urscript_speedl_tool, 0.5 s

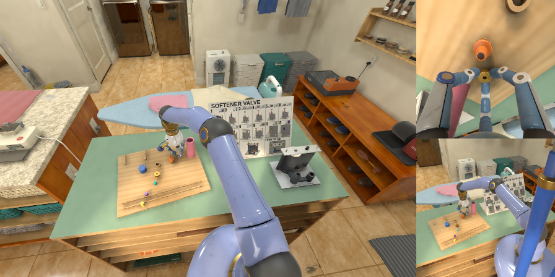R -155 722 595, 5 100 -1, -41 3 91, 21, tips 0 -20 145, 15 8 144, -15 9 144. Base. Camera 750, 0 72 69, 100 0 0

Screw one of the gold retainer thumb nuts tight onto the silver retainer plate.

speedl(in_tool([-0.020, -0.021, -0.174, -0.01, 0.00, -0.13]), a=5)
rq_move(245)
set_thumb([0.000, 0.004, -0.001])
set_index([-0.006, -0.004, -0.003])
set_middle([0.005, -0.002, -0.003])
set_base([0.000, 0.000, 0.000])
